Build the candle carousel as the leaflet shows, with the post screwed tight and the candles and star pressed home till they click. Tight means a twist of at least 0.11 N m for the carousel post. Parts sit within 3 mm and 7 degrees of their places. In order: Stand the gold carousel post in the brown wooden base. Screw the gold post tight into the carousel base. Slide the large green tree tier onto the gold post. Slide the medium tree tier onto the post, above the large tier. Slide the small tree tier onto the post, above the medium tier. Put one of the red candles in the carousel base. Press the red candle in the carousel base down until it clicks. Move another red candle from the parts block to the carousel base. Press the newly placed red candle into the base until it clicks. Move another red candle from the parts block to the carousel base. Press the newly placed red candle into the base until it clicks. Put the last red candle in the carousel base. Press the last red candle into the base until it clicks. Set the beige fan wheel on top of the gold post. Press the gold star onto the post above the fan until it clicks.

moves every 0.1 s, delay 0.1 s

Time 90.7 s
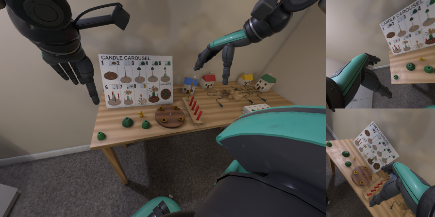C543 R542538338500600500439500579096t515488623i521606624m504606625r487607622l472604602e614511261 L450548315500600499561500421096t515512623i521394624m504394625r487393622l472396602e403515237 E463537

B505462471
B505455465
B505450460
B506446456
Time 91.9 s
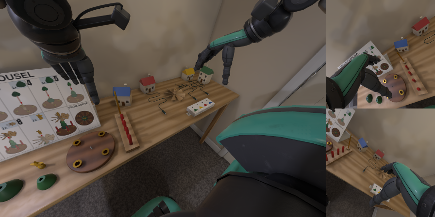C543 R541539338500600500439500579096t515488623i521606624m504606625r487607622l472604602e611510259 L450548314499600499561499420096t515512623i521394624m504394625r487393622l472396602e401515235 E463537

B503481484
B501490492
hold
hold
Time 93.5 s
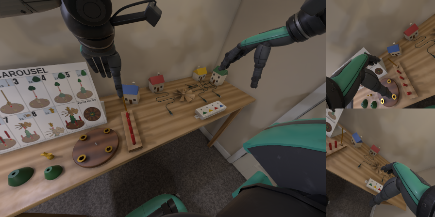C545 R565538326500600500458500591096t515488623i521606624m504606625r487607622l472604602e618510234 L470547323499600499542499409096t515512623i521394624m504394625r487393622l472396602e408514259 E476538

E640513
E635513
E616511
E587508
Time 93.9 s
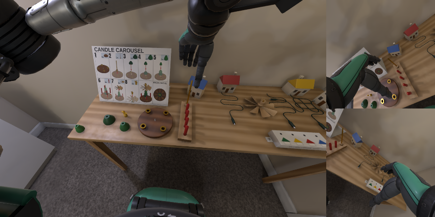C549 R609536274500600500515500599096t515488623i521606624m504606625r487607622l472604602e602508168 L528546324499600500484499401096t515512623i521394624m504394625r487393622l472396602e440512304 E509541

hold
hold
hold
hold
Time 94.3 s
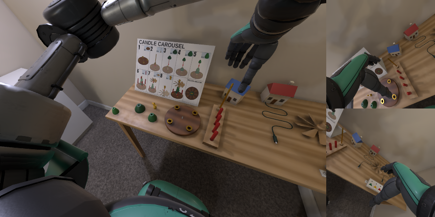C550 R616536248500600500537500593096t515488623i521606624m504606625r487607622l472604602e586508146 L549545315499600500462499407096t515512623i521394624m504394625r487393622l472396602e459512316 E523542

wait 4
Li499500500m500509500r500502500
Li497500500m500530494r500525500l501510505
Li495500500m501553474r501555484l504540505
Li495500500m502551453r502560459l507562484
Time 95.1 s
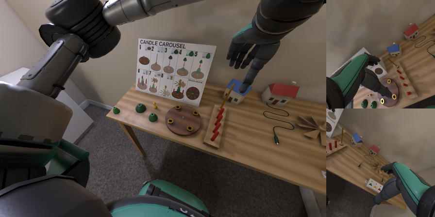C550 R616536247500600500537500593096t515488623i521606624m504606625r487607622l472604602e585508146 L550545315499600500462499407096t515512623i520394624m504406625r487400622l472397603e460512316 E523542

Lm502530457r502539446l506552457
Ll503525456
Lr501501483l500503472
Lm500501498l500500493
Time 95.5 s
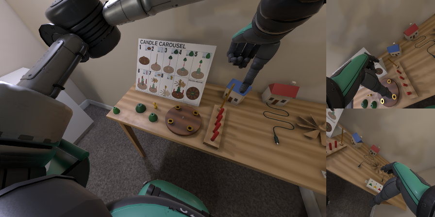C550 R616536247500600500537500593096t515488623i521606624m504606625r487607622l472604602e585508146 L550545315499600500462499407072t515512623i515395624m506456577r490460570l479462570e460512316 E523542

Lr500500499l501500498
Ll501500498
Ll501500498
hold
Ll500500499
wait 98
Re503504500
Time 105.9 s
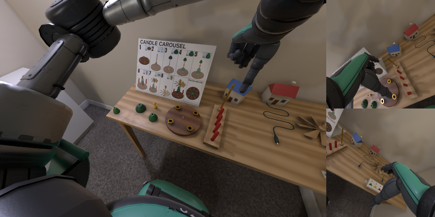C550 R616536247500600500537500593096t515488623i521606624m504606625r487607622l472604602e585508146 L550545315499600500462499407072t515512623i515395624m506457575r490460566l479461560e460512316 E523542

Re510514501
Re517524503
Re518527504
Re518526506
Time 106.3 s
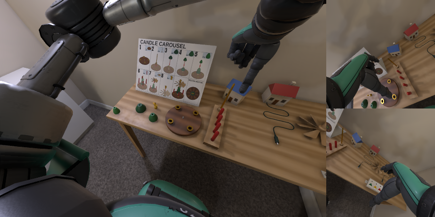C550 R616536247500600500537500593096t515488623i521606624m504606625r487607622l472604602e589514146 L550546315499600500462499407072t515512623i515395624m506457575r490460566l479461560e460512316 E523542

Re517525508
Re516524509
Re514523509
Re513520510
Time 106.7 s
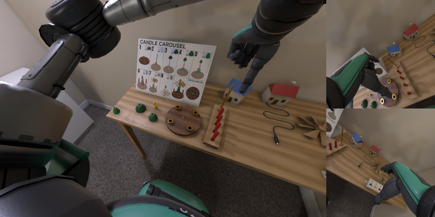C550 R616536247500600500537500593096t515488623i521606624m504606625r487607622l472604602e596525149 L550546315499600500462499407072t515512623i515395624m506457575r490460566l479461560e460512316 E523542

Re512519510
R500500500e511519510
R499500500e510518510 Lt500499500i500505501
R491496506e512508514 L497507506499501498500t500494502i500512502
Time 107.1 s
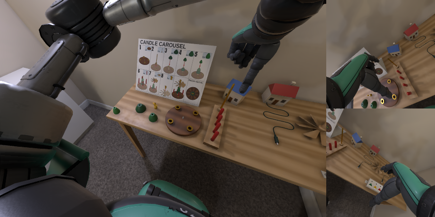C550 R617536247500600500537500593096t515488623i521606624m504606625r487607622l472604602e602534154 L550546315499600500462499407072t515512623i515395624m506457575r490460566l479461560e460512316 E523542

R481490515500498500500e516496520 L493517514498503496500t500489501i500517501
R468484525500497500500e522489528 L489528523497506493500t500485501i500514501
R459479532500497500500 L487537530496508491500i500511500
R455478536499496500500 L489544533495508490500t500490500i500505500
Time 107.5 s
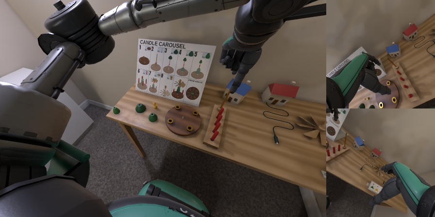C550 R609532253500600500535499594096t515488623i521606624m504606625r487607622l472604602e608533162 L547552320505600497458499409053t515501625i515411625m506457575r490460566l479461560e452518319 E523542

R455477536500496500500 L494546532495509489500t500495500i500504500e464534501
R456478535500496501500e519478562 L503547528494509489500t500495500e476531498
R454480534500496501500e512474562 L513547524493509489500t500496500e490531498
R452487534500496500500 L522546519493509490500e503530498
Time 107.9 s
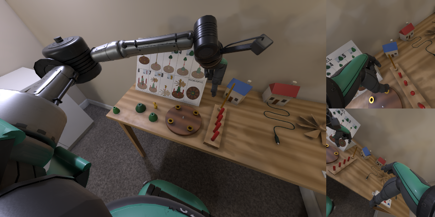C550 R589522268500600500530500595096t515488623i521606624m504606625r487607622l472604602e620524187 L546572333519597487446499416041t515492625i515417626m506457575r490460566l479461560e438533319 E523542

R450496533500496500500 L528546515494509490500t500497500i500505500m500500499e514529498
R449508530500496500500 L528541512495507491500t500501500i500500499
R450520525501496500500 L523537509495505493500t500499500i500499500
R452531519501497500500 L515531506497504496500
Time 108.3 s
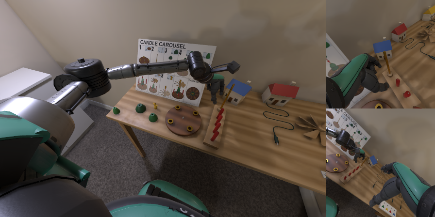C550 R567521282501600499524501597096t515488623i521606624m504606625r487607622l472604602e620514212 L557592339529592474435500424036t515489625i515421625m506457574r490460566l479461560e442545319 E523542

R456539514501497501500 L508525502499502498500m500500501
R460544510500497501500 L504516500
R463547507500497500500 L501506500500500499500
R464548506501497500500e491506529
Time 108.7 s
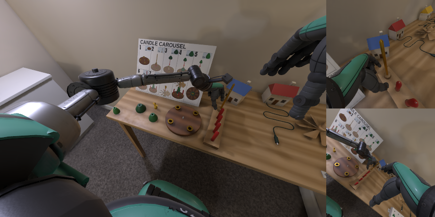C550 R548537289500600499520501598096t515488623i521606624m504606625r487607622l472604602e616514228 L561603341532590471432500426037t515489625i515418626m506457574r490460566l479461560e446552317 E523542

R465548506
R465548506500498500500
R464548507500497500500
R464549507
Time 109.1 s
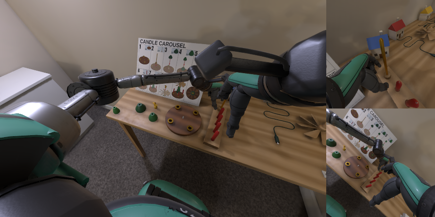C550 R532558291501600499516500599096t515488623i521606624m504606625r487607622l472604602e610517243 L561603341532590470432500426037t515489625i515418626m506457575r490460566l479461560e446552317 E523542

R464549506501498500500e475516535
R465549506501497500500
R465548507
R470546506500498501500
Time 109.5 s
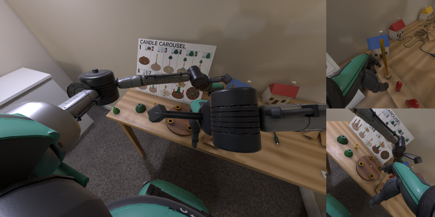C550 R516580294501600500512500599096t515488623i521606624m504606625r487607622l472604602e598526259 L561603341532590471432500426037t515489625i515418626m506457575r490460566l479461560e446552317 E523542

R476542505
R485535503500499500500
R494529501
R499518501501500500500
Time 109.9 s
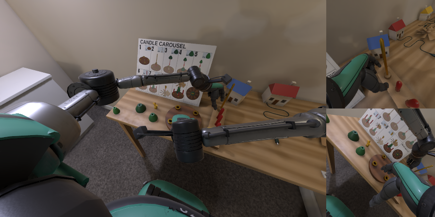C550 R505598296500600499510501599096t515488623i521606624m504606625r487607622l472604602e588536267 L561603341532590470432500426037t515489625i515418626m506457575r490460566l479461560e446552317 E523542

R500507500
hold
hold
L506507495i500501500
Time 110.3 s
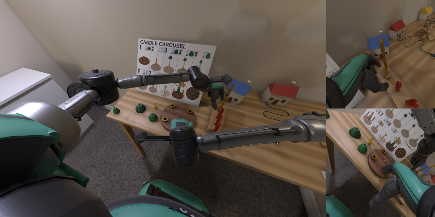C550 R505603296500600500510500599096t515488623i521606624m504606625r487607622l472604602e587539267 L561603341532590470432500426037t515489625i515418626m506457575r490460566l479461560e446552317 E523542

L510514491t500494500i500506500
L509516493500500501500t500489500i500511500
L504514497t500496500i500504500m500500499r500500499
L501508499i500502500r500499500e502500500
